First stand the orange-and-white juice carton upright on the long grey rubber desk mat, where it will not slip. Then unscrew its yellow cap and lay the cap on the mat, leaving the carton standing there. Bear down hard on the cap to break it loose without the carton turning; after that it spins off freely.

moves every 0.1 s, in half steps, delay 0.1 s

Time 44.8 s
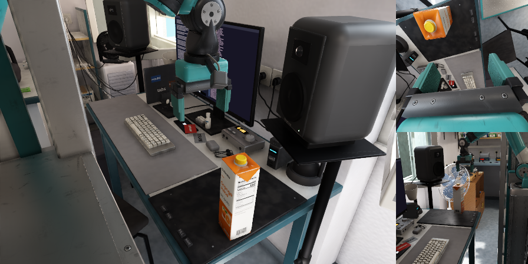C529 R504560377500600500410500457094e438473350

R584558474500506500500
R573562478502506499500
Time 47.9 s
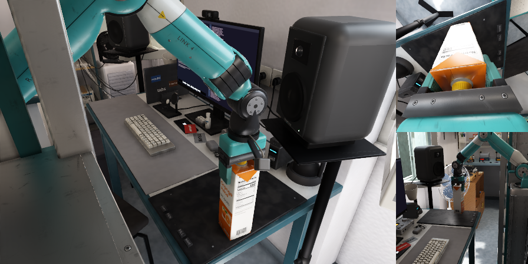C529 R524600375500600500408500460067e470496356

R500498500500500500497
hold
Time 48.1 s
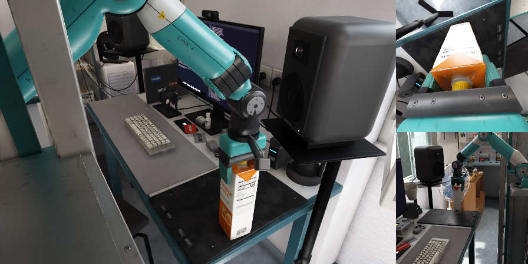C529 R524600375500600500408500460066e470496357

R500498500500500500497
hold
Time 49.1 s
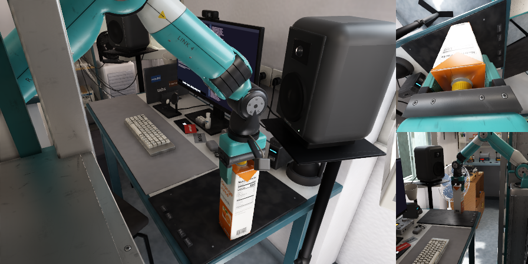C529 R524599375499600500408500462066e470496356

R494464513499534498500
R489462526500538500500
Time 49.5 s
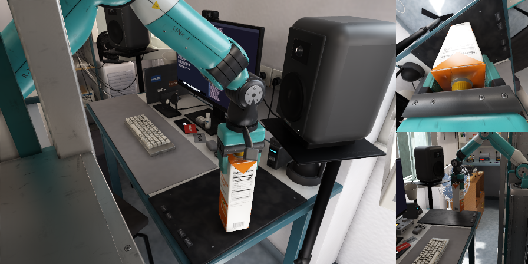C529 R523594377500600500402500482065e467493357

R470492561500540500500
R466494573500540500500
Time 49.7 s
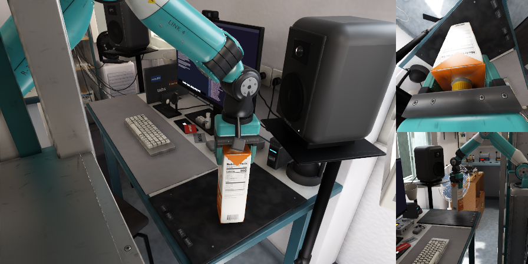C529 R521592382500600500400500496066e465492360

R461494582500540500500
R458494589502540499500
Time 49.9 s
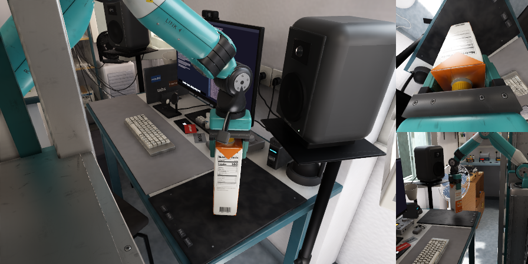C529 R517592389500600500401500511066e464492363

R455496595502540499500
R454494597500540500500
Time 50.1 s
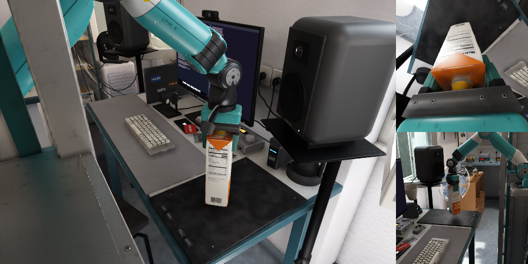C529 R512592401500600500404500528066e460493370

R452494602500542500500
R451494601500542500500
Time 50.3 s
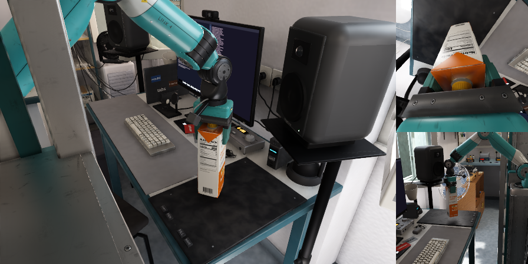C529 R508592409500600500408500539066e459493373

R452494598500540500500
R455494595500540500500
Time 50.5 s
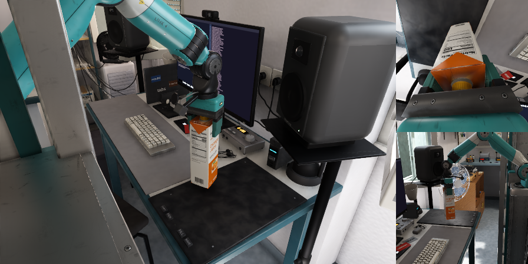C529 R502592422500600500417500555066e455496381

R458494589500540500500
R462494579502540499500
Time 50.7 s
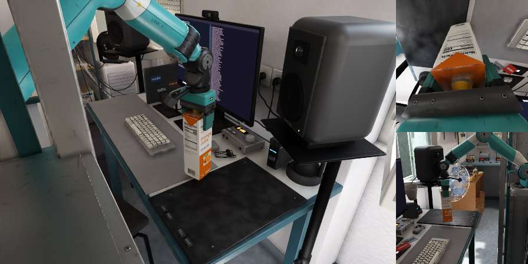C529 R497592432500600500426500567066e453498386

R466494571502540499500
R472496560500540500500
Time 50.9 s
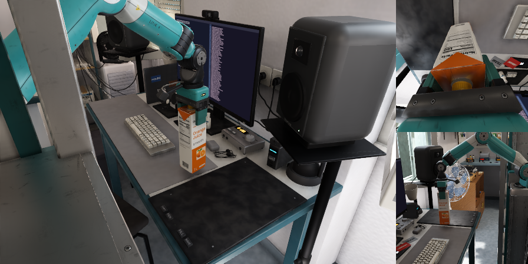C529 R494592438500600500433500574065e452499388

R475500553500540500500
R482510537500540500500
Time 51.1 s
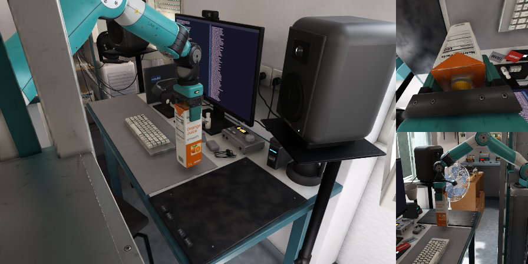C529 R491592445500600500445500583065e451502392

R488520524500540500500
R495526510500540500500
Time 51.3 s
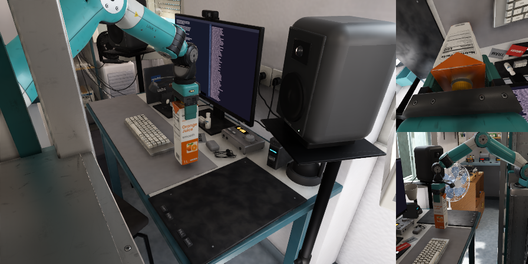C529 R489594449500600500458500591065e450504395

R497528503500538500500
R500524500500528500500
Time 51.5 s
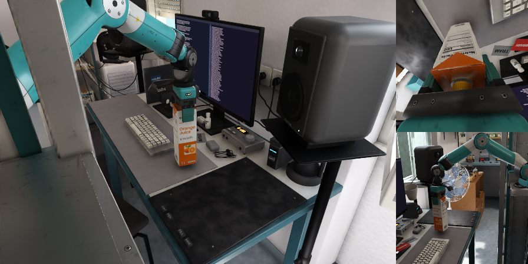C529 R488598451500600500475500597065e451507397

R500514500500514500500
R502502499
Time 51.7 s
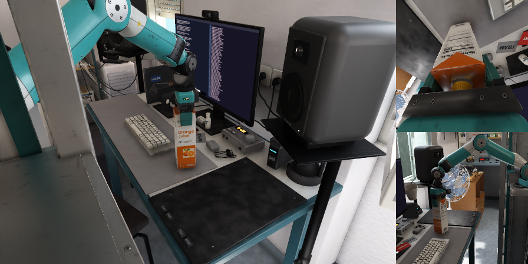C529 R488601451500600500482500598065e451508397

hold
R499498498
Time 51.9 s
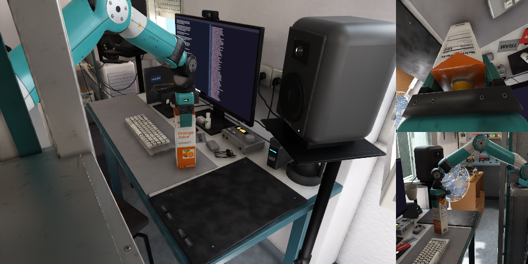C529 R488601451500600500484500599065e451509397

hold
R499504498499500498524
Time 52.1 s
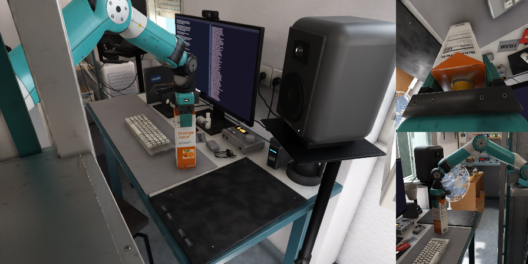C529 R488601451500600500484500599065e451508397

hold
hold
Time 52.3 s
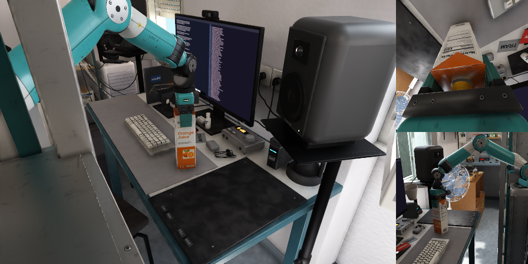C529 R488601451500600500484500599069e451508397

hold
R500498500
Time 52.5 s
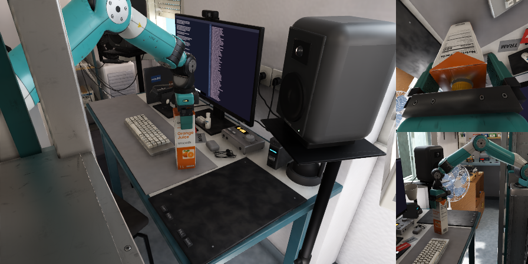C529 R488602451500600500484500599089e451509397

R500484500
R500468500
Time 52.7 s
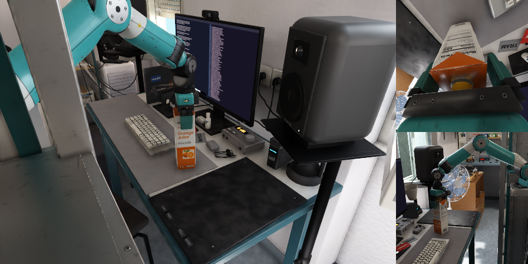C529 R488602451500600500484500599089e451509397

R500448500
R500438500500502500497
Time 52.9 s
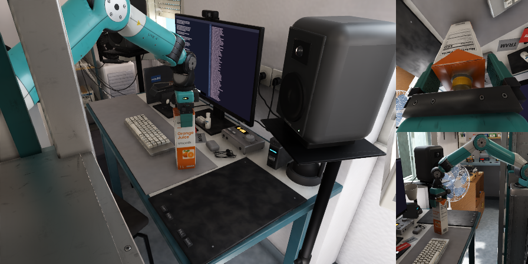C529 R488599451500600500484500599089e450507397

R500444500500512500500
R500460500500528500497
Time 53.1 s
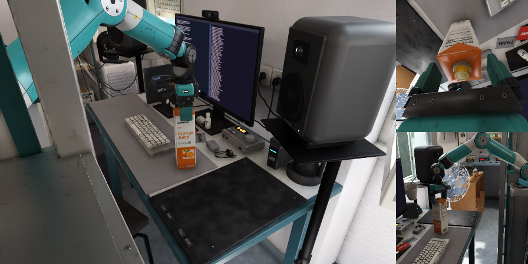C529 R488591451500600500486500599086e449503394

R500480500500560500500
R497494499501590502497
